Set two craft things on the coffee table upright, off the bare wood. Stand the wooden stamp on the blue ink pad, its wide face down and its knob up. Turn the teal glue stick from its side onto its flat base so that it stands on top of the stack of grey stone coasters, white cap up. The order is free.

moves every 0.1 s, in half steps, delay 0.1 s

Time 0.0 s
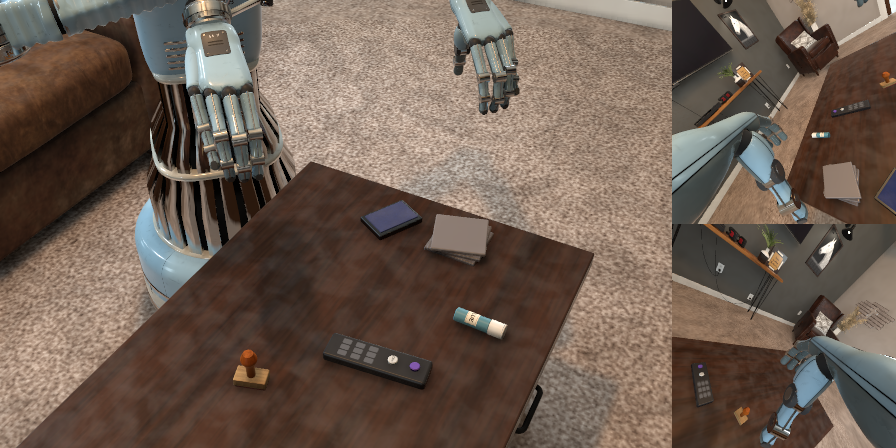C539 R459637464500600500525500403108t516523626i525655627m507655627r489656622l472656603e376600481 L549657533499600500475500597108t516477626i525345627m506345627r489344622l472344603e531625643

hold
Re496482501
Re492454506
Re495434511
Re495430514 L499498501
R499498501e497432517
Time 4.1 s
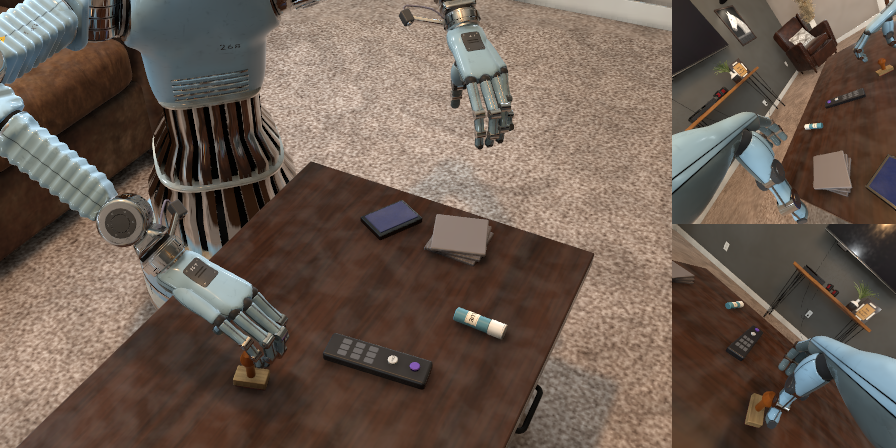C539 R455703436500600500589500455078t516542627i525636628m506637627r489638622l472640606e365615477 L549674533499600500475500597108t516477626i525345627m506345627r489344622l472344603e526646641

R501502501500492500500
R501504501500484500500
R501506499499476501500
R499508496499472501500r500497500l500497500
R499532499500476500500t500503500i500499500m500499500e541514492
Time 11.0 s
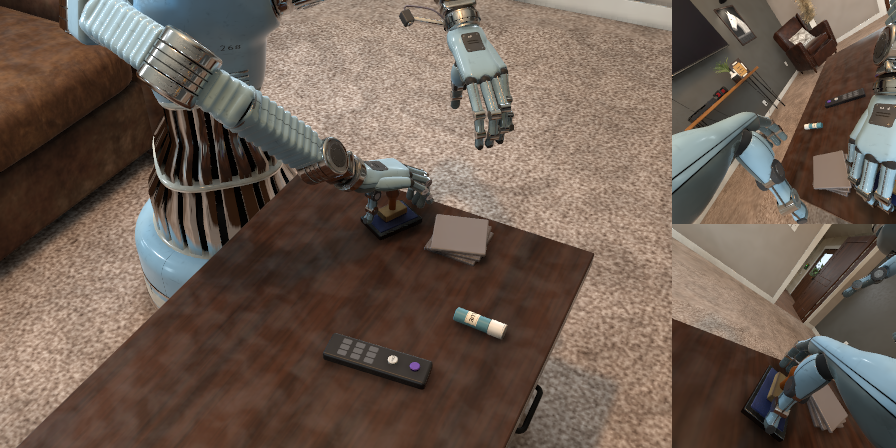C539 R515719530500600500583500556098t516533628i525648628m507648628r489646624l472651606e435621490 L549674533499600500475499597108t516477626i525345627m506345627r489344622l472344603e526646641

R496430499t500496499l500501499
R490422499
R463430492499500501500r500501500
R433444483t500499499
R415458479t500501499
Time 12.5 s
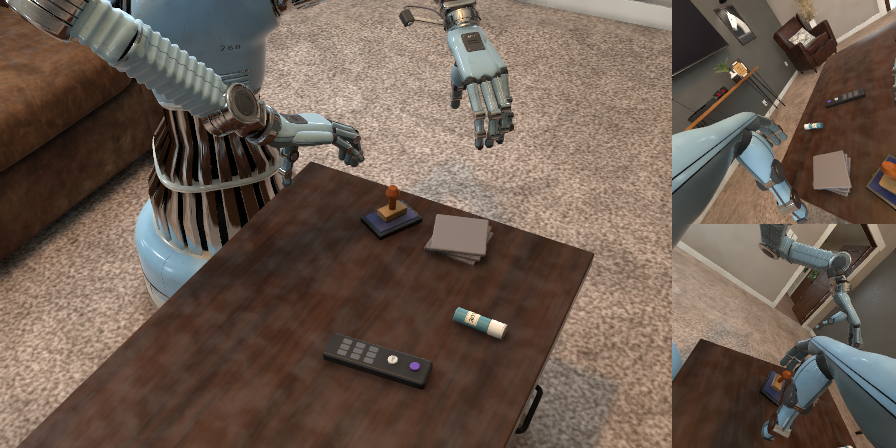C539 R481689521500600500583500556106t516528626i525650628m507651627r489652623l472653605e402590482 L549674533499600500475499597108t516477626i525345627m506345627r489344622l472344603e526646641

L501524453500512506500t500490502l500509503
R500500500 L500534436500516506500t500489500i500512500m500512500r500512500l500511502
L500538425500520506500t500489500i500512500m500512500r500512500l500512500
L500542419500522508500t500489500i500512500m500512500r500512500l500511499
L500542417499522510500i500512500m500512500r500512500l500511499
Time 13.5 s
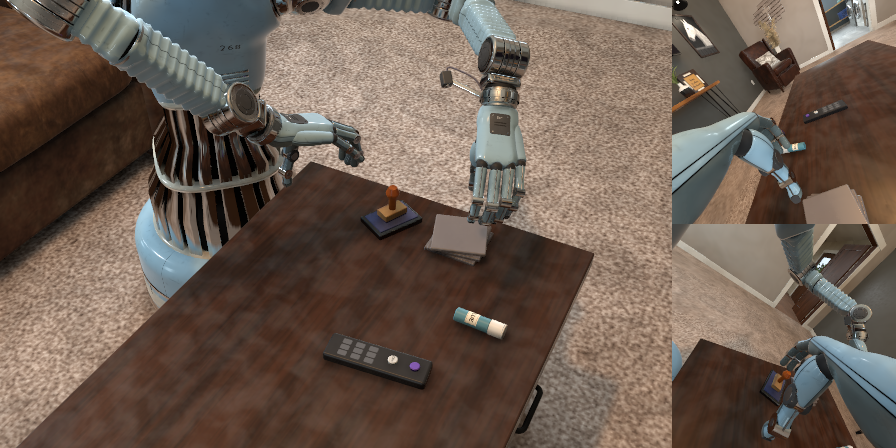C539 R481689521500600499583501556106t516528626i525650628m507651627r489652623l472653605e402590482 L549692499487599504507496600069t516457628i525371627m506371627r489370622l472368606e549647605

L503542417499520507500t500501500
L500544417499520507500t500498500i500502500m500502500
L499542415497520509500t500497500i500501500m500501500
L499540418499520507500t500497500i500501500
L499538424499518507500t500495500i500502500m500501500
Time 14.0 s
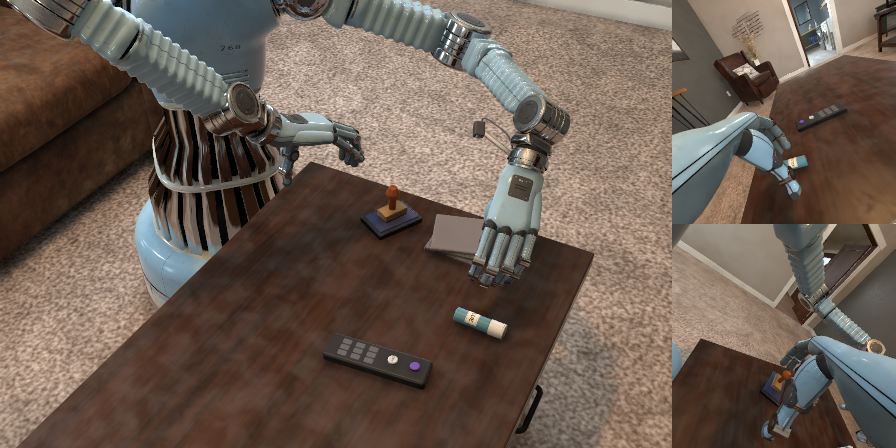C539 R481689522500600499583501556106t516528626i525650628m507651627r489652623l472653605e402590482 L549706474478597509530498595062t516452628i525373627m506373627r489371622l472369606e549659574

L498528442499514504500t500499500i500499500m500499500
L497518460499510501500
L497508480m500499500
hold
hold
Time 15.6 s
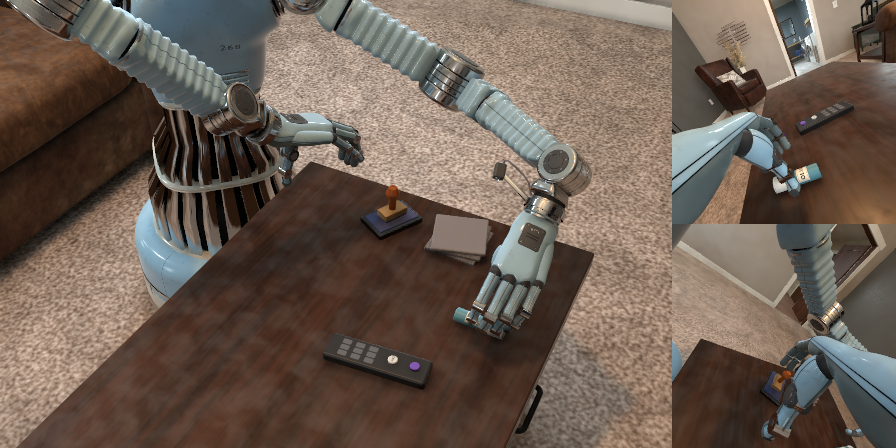C539 R481689521500600499583500556106t516528626i525650628m507651627r489652623l472653605e402590482 L549715460475596511541500591060t516449628i525373627m506372627r489373622l472371606e543664551

L500540500t500495500i500505500r500505500l500505500
L500532500t500496500i500505500m500505500r500504500
R500500500 L500522500t499500500i500501500m500501500r500503500
L499510501t500497500i500503500m500501500
Lt500499500i500501500
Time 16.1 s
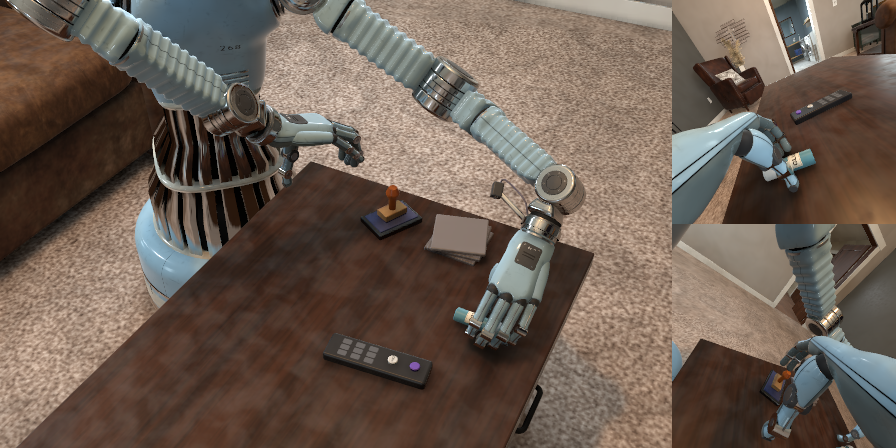C539 R481689521500600499583500556106t516528626i525650628m507651627r489652623l472653605e402590482 L548724460475596511541500591049t516444628i525379627m506378627r489380622l472377606e540667548

L500498500t500496500i500504500m500502500
Lt500497499i500505500m500505500r500505500l500505500
Lt500497499i500505500
Lt500497499i500505500m500505500r500505500l500505500
Lt500495499i500505500m500505500r500505500l500505500
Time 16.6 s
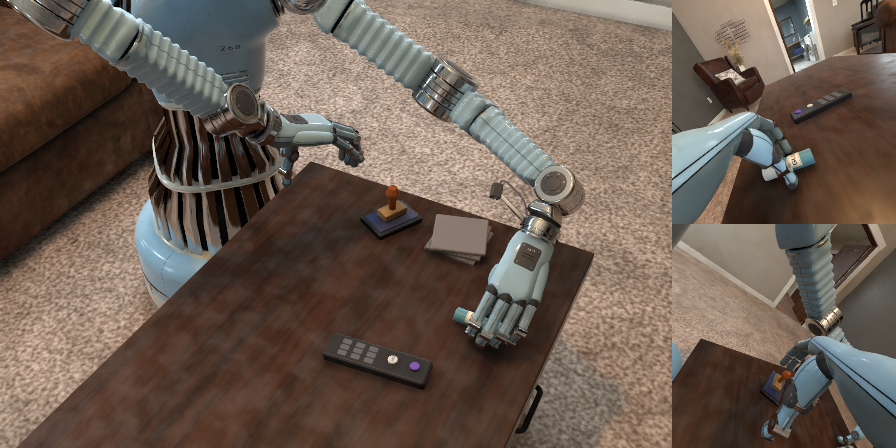C539 R481689521500600500583500556106t516528626i525650628m507651627r489652623l472653605e402590482 L548724460475596511541500591039t516439627i525385627m506382627r489384622l472381606e539667548

Lt500495499i500505500m500505500r500505500l500505500
Lt500495499i500505500m500505500r500505500l500505500
Lt500495502i500505500m500505500r500505500l500505500
Lt500495500i500505500m500505500r500505500l500505500
Lt500495500i500505500m500505500r500505500l500505500
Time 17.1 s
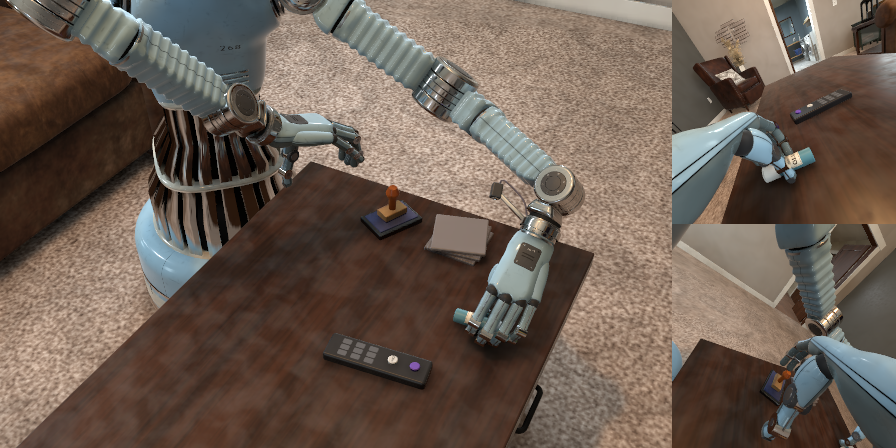C539 R481689521500600500583500556106t516528626i525650628m507651627r489652623l472653605e402590482 L548724460475596511541500591023t516431628i525392627m506390627r489391622l472389606e539667548

Lt499500500i500499500m500505500r500499500l500505500
Li500499500m500505500l500505500
Lt500497499i500503499m500500499r500501500
Lt501492498i499506499m500501499r500501500
Lt501488497i499508499m500502499
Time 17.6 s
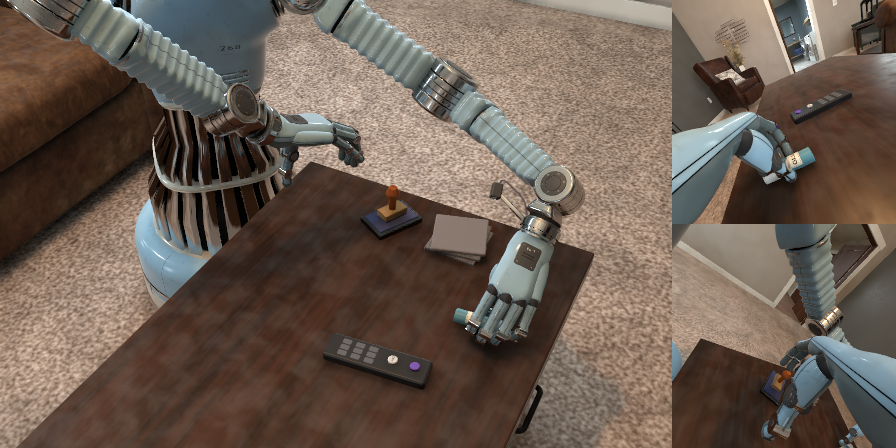C539 R481689521500600500583500556106t516528626i525650628m507651627r489652623l472653605e402590482 L548724460475596511541500591021t516430628i525393627m506393627r489392623l472395606e539667548

L500496500t501489497i499507499r500502499
L499482504496502496500t501488497i499510499m500506499l500503500
L499466510491506492500t501488494i499510498
L497456514489506489500
L497452514487506490500
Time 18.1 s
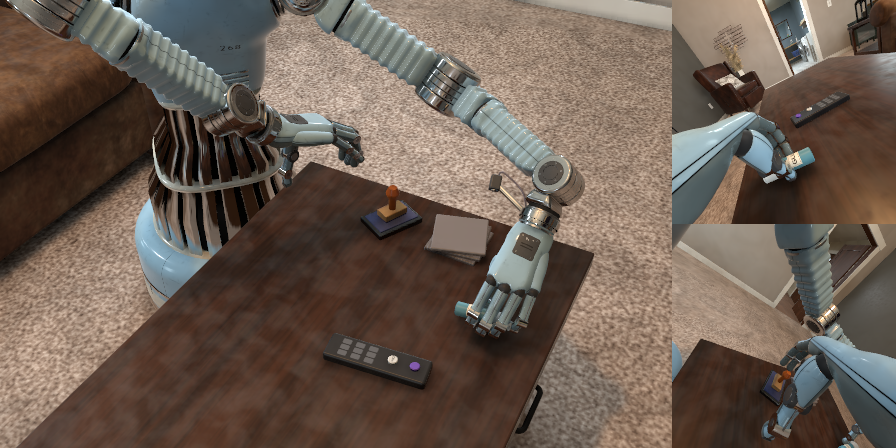C539 R481689521500600500583500556106t516528626i525650628m507651627r489652623l472653605e402590482 L549719461480598508544502590018t516429628i525394628m506394627r489393622l472398606e541667552

L497460511489506492500
L497472509493504493500
L499486504497502497500
hold
hold
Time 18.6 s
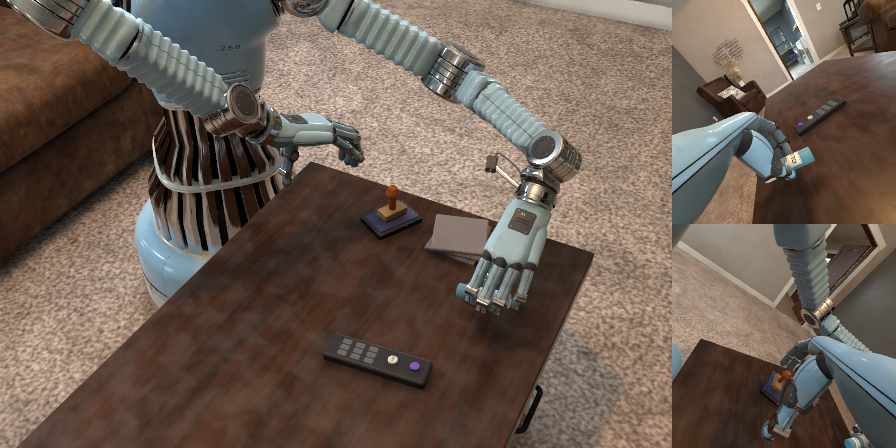C539 R481689521500600500583500556106t516528626i525650628m507651627r489652623l472653605e402590482 L548711463487599501547505588018t516429627i525394627m506394627r489393622l472398606e545665560

hold
L496496513494504494500
L495494526487508487500
L495492537481510485500
L495494545478510482500e505504572
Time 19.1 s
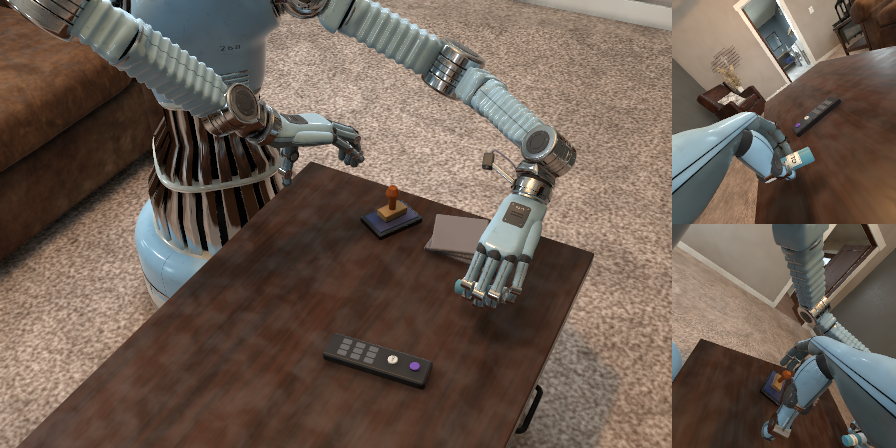C539 R481689521500600500583500556106t516528626i525650628m507651627r489652623l472653605e402590482 L548711466492600495551508586018t516429627i525394627m506394627r489393622l472398606e545666565

L495494548477512478500
L492492548476514476500
L492494548476514479500
L494494547476512479500
L494496547477512478500
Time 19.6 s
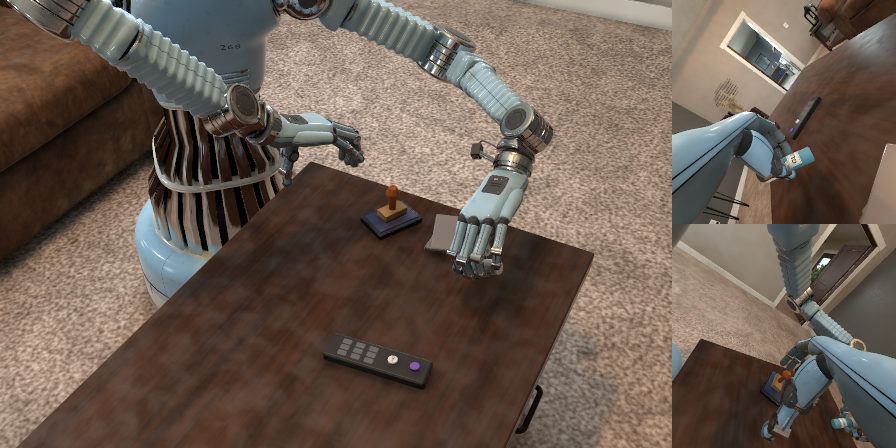C539 R481689521500600500583500556106t516528626i525650628m507651627r489652623l472653605e402590482 L547709478512595471563515576018t516429627i525394627m506394627r489393622l472398606e545669585

L494496550477514478500
L495496548477514478500
L495496548478512479500
L494496547478512479500
L495498545477514478500
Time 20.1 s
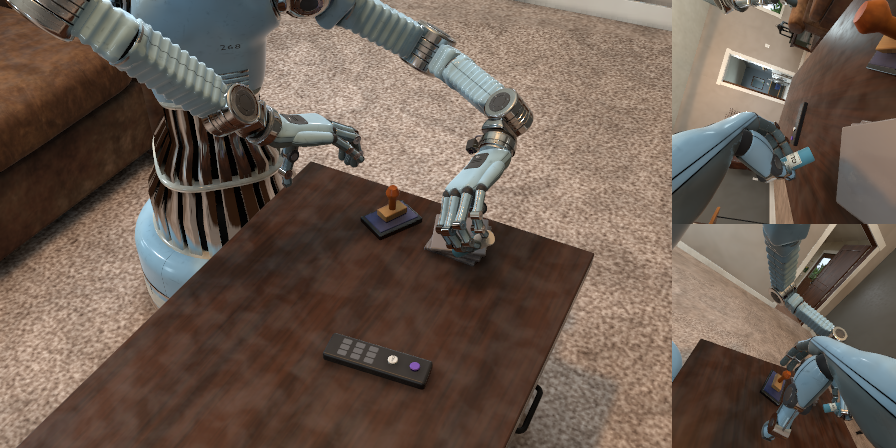C539 R481689521500600500583500556106t516528626i525650628m507651627r489652623l472653605e402590482 L546707491527582449575516564018t516429627i525394627m506394627r489393622l472398606e537674602

L497498547476514479500
L497498547476512479500e461518540
L497498547477512478500
L497498547477512478500
L495498545477514478500
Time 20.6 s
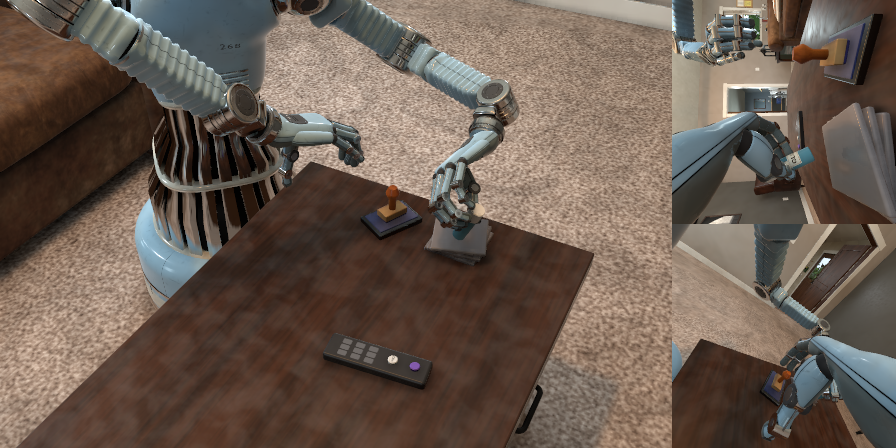C539 R481689521500600500583500556106t516528626i525650628m507651627r489652623l472653605e402590482 L546705503535560428585512551018t516429627i525394627m506394627r489393622l472398606e526680614

L495500545477514478500
L498504542477512478500
L498510540478512479500
L499526527481512482500
L500540514484508488500
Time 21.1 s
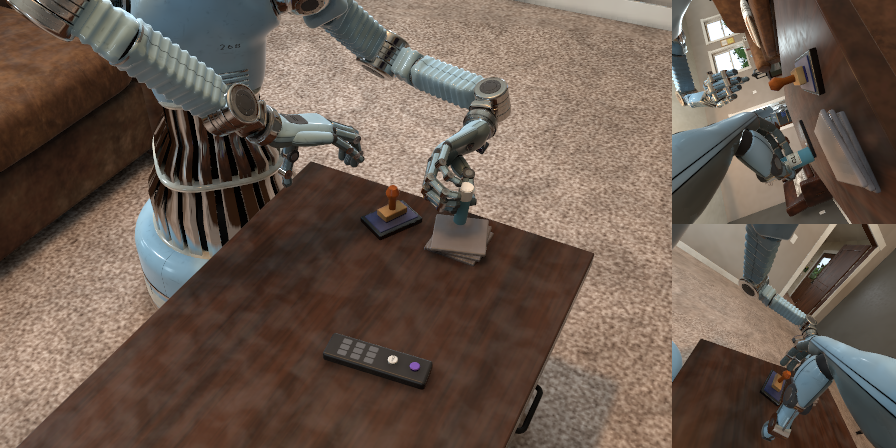C539 R481689521500600500583500556106t516528626i525650628m507651627r489652623l472653605e402590482 L545705515535534413592503538018t516429627i525394627m506394627r489393622l472398606e516685619

L499538504490504493500
L497526500497502497500
L497514500
hold
L500500500
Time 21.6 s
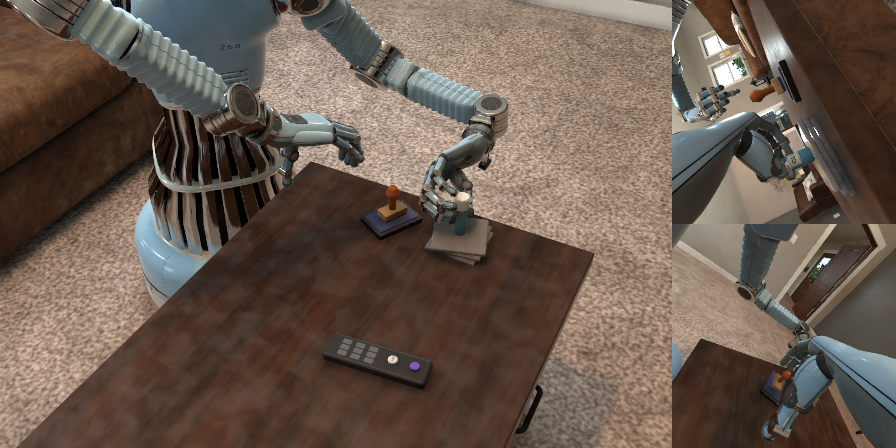C539 R481689521500600499583500556106t516528626i525650628m507651627r489652623l472653605e402590482 L545712515534527410594501535018t516429627i525394627m506394627r489393622l472398606e512689617

hold
Lt501491497i499507498m500504499r500501500l501501500
Lt500497499i500502500m500501500r500501500l501500500
L500498500t500501500i500499500m500499500r500499500l500499500
Lt500502501i500497500m500497500r500496500l499496500
Lt500504500i500495500m500495500r500494500l499494500
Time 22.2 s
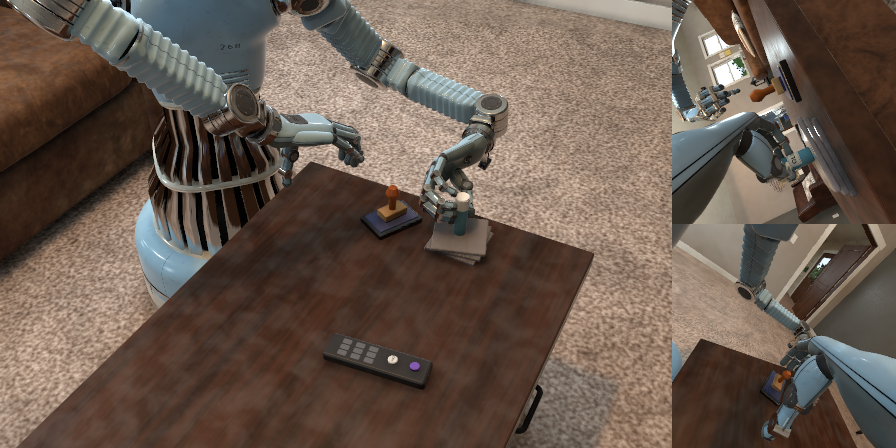C539 R481689521500600500583500556106t516528626i525650628m507651627r489652623l472653605e402590482 L545712515534527410594501535021t516431627i525393628m506393627r489393622l472398606e512689617

L499498501t500518500i500484500m500489501r500486501l500484500
L500498503t501520501i500474500m500478501r500480501l500470501
L499496504t500522500i500476499m500481501l499470500
L496494507t500517499i500486499m500483499r500484499l501480499
L490488521t500508499m500491499
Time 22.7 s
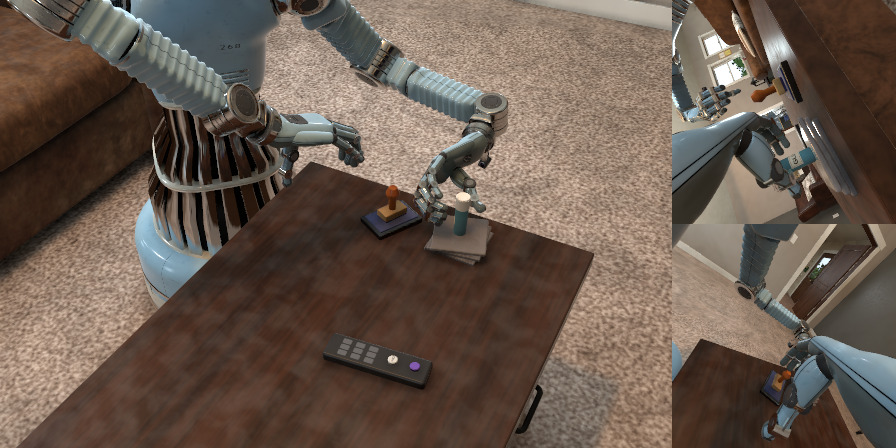C539 R481689521500600500583500556106t516528626i525650628m507651627r489652623l472653605e402590482 L545711516534527410594501535070t516455630i525366627m506371629r489371623l471365607e512689617

L486478537t500500498
L482460547e484478548
L481446548t500498500e485470553
L484436543
L486434534499502499500
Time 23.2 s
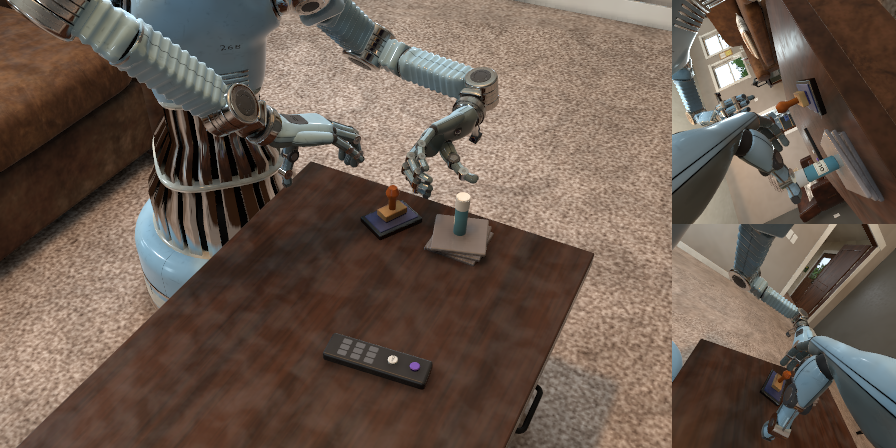C539 R481689521500600500583500556106t516528626i525650628m507651627r489652623l472653605e402590482 L541703526534528410593500536077t516458627i525364627m507364628r489363622l472361606e508684628

L492448523
L495464514
L496482507
L499494501
hold
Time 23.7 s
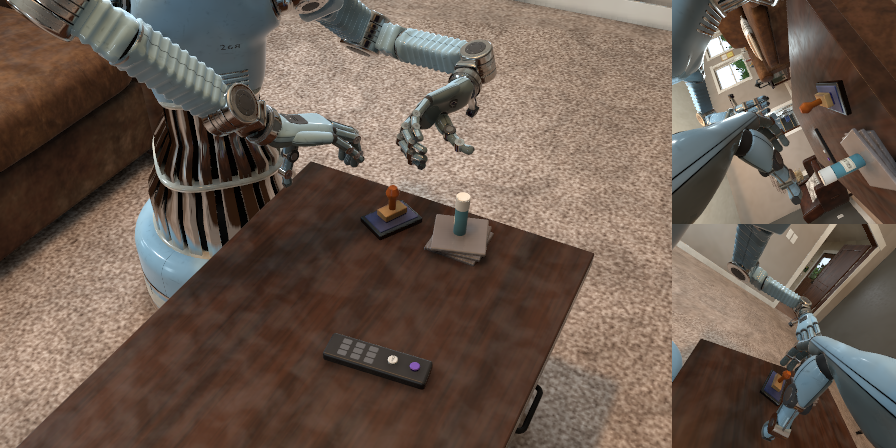C539 R481689521500600500583500556106t516528626i525650628m507651627r489652623l472653605e402590482 L539691532534527410594500535077t516458628i525364627m507364628r489363622l472361606e507679634

hold
hold
hold
hold
hold
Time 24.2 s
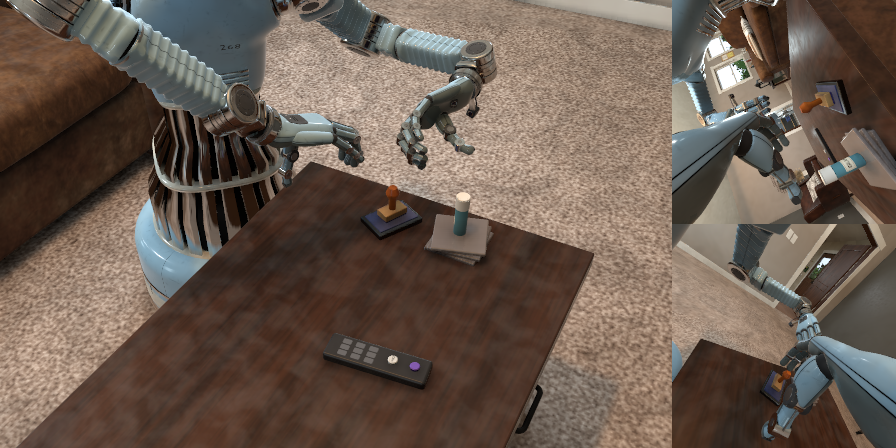C539 R481689521500600500583500556106t516528626i525650628m507651627r489652623l472653605e402590482 L539691532533527410594500535077t516458628i525364627m507364628r489363622l472361606e507679634

hold
hold
hold
hold
hold
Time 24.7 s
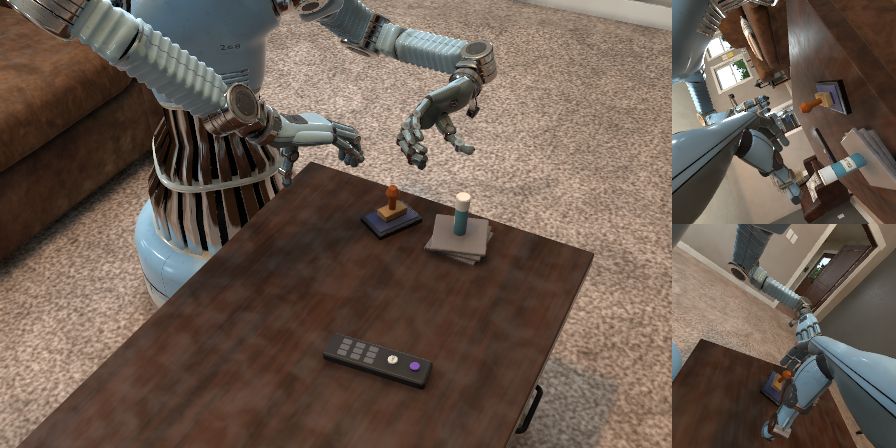C539 R481689521500600500583500556106t516528626i525650628m507651627r489652623l472653605e402590482 L539691532533527410594500535077t516458628i525364627m507364628r489363622l472361606e507679633

done
